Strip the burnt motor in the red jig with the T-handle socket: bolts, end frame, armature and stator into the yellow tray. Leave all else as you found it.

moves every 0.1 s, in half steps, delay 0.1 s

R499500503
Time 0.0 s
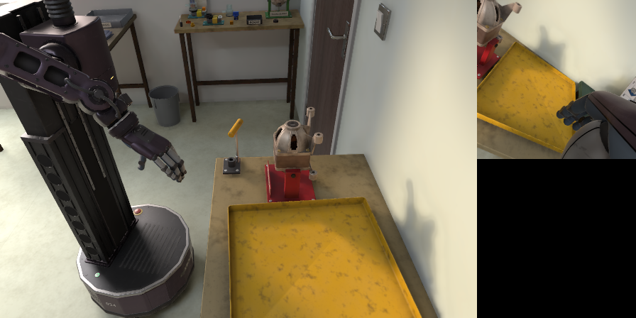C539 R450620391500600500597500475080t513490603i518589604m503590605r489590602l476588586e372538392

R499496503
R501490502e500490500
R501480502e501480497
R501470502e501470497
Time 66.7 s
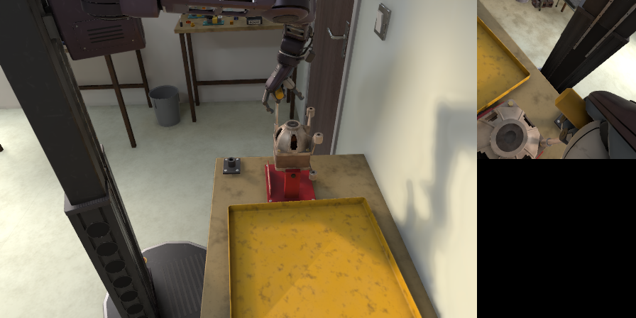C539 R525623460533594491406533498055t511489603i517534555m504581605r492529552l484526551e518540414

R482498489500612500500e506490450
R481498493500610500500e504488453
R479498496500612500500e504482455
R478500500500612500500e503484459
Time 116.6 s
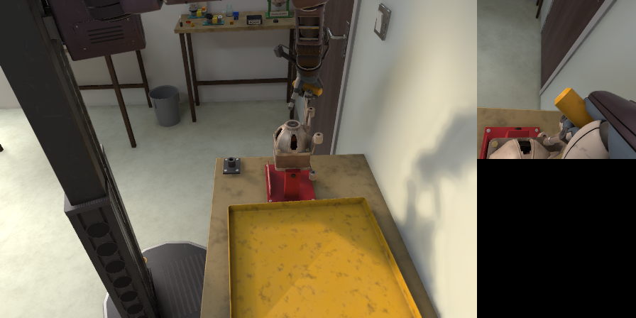C539 R534623462467593482563536569055t511489603i518535555m503580605r493530552l484527551e519524412

R499498516500582500500e503524483
R503498518502594500500
R507500519502606498500
R509498519500616498500
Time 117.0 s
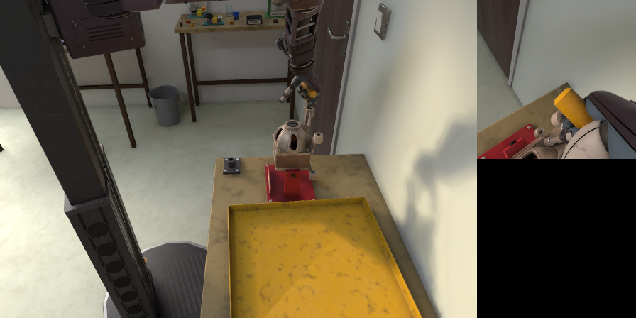C539 R535623466463593506592536517055t511489603i518535555m503580605r493530552l484527551e519529412

R513498516500616500500e497580484
R514498512502610498500e496578489
R516500499500600498500e494534521
R511496504500576500500e494502538
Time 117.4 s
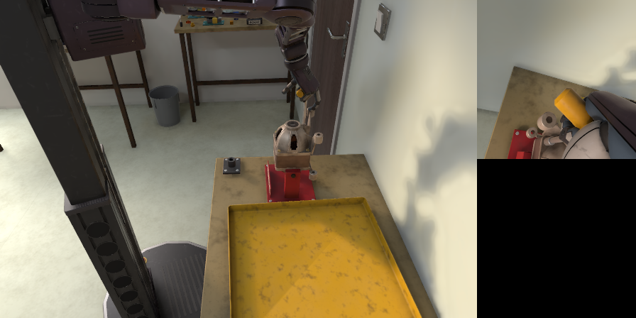C539 R539623470480593531575535444055t511489603i518535555m503580605r493530552l484527551e518540413

R505500505500550500500
R501498504500526500500
R498498500
R498500498
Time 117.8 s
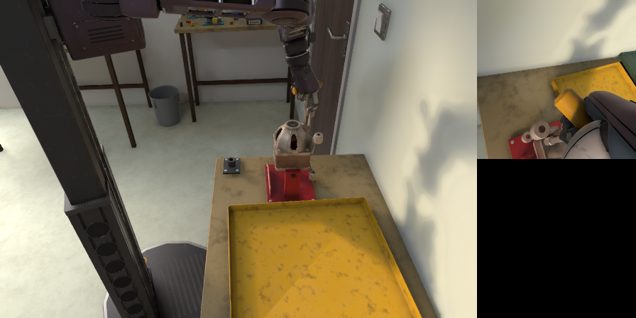C539 R541623470491593536553535423055t511489603i518535555m503580605r493530552l484527551e517540416

R498502500500500498500
R498504502
R496506503
R496504501
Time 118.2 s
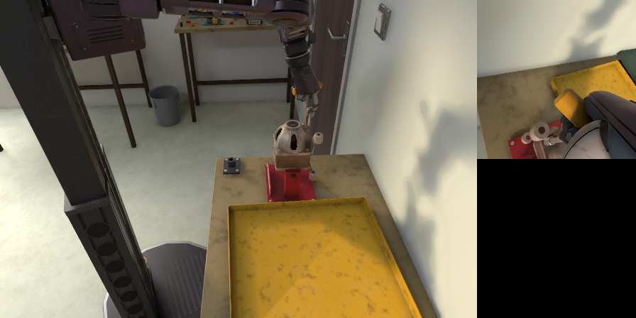C539 R541624470491593536553535423055t511489603i518535555m503580605r493530552l484527551e517541417

hold
hold
hold
R496500503
R496494503
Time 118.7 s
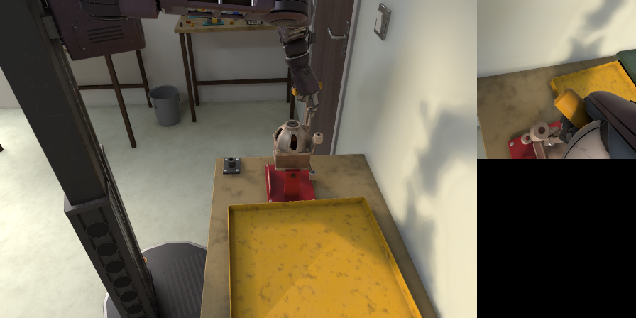C539 R541624470491593536553535423055t511489603i518535555m503580605r493530552l484527551e517541417

hold
hold
hold
hold
R496498501
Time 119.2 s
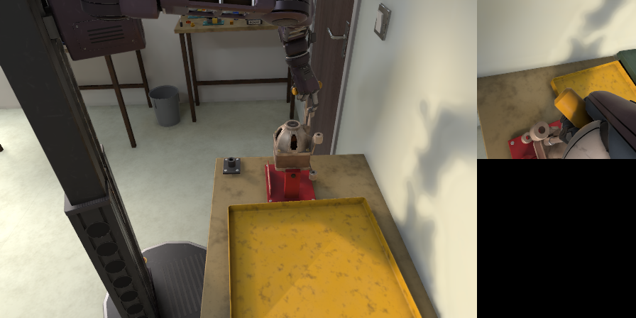C539 R541624470491593536553535423055t511489603i518535555m503580605r493530552l484527551e517541416

R496498501
hold
R496498501
R496500501
R496502501
R498504500
hold
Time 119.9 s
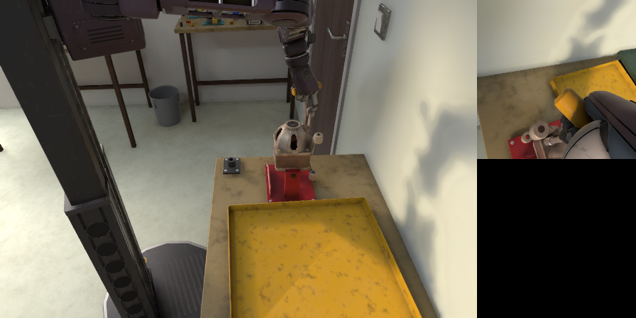C539 R541624470491593536553535423055t511489603i518535555m503580605r493530552l484527551e517541416

R496504503
hold
hold
hold
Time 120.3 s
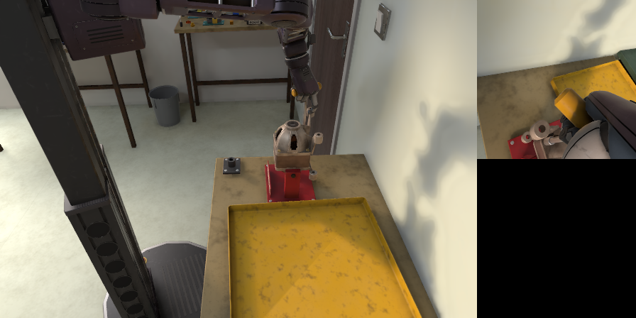C539 R541625470491593536553535423055t511489603i518535555m503580605r493530552l484527551e517542417

hold
hold
hold
R494498501500486500500
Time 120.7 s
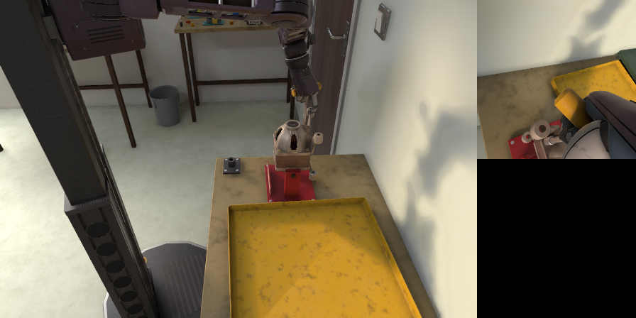C539 R541625470491593536553535423055t511489603i518535555m503580605r493530552l484527551e517542417

R492498499500468500500
R487498498500442500500e506486477
R483498497500418500500e507482470
R481498493498400500500e506480464
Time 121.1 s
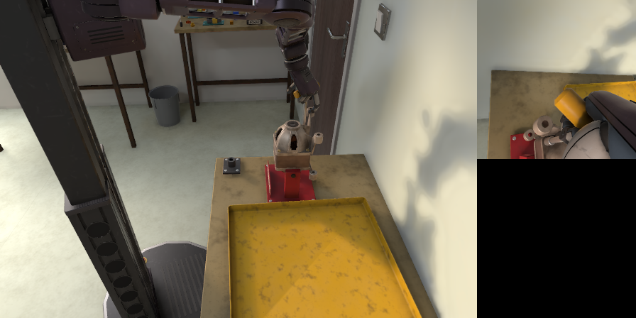C539 R538625470478593530579535450055t511489603i518535555m503580605r493530552l484527551e518539412

R480496489498390500500e505480459
R483498487500386500500e503496449
R487498482500386500500e502502455
R491498481500388500500e501496471
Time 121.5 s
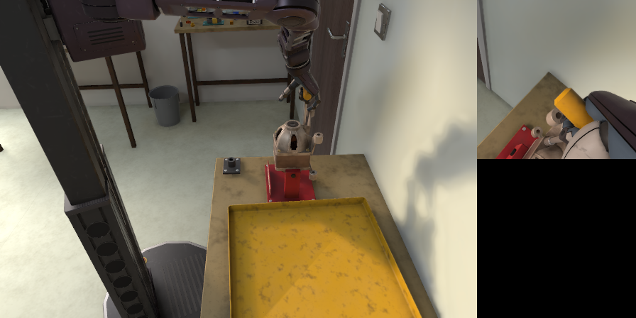C539 R534625466463593503590535524055t511489603i518535555m503580605r493530552l484527551e519538403

R495498483500392500500
R499498484500396500500
R501498484500398500500
R505498483498398500500e494540489
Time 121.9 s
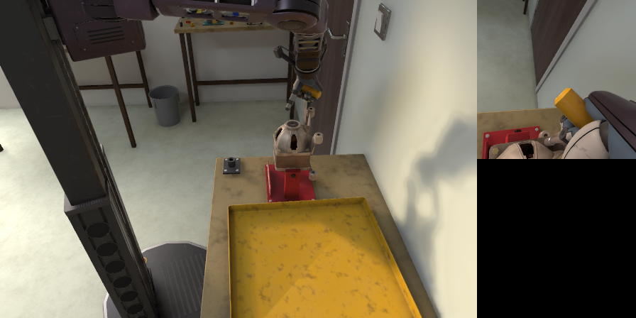C539 R535625461471593477548535580055t511489603i518535555m503580605r493530552l484527551e519539399

R509498484500392498500e494544503
R512498488500388500500e494534521
R515498491500386500500e494528538
R515500495500384500500e495520552
